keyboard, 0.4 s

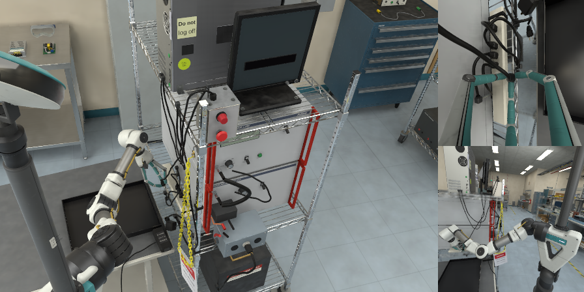R -179 1523 1395, 50 86 -10, -84 51 19, 16, tips 0 -16 198, 14 8 199, -9 6 197. Base. Camera 1608, 4 67 74, 100 -6 0

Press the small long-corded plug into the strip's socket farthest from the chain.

> d26 f4 w8 i1 q1 j1 x15 thumb 0 -3 1 index 2 2 1 middle -3 3 2
